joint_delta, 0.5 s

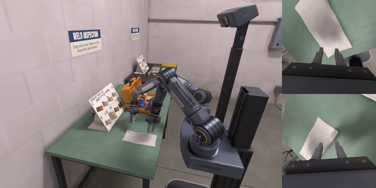R joints 30 67 44 77 -42 55 -18, 559 -129 84, -3 45 -89, 62 -69 -37, 37. L joints -40 66 4 95 -47 51 44, 393 -59 81, 13 26 -96, -60 -75 -29, 34. Torso joints 593. Base. Camera 226 899 804, 23 -89 -40, -97 -26 2

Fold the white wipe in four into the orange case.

R518493528545444501370502 L605449544563429428318505 B500500500
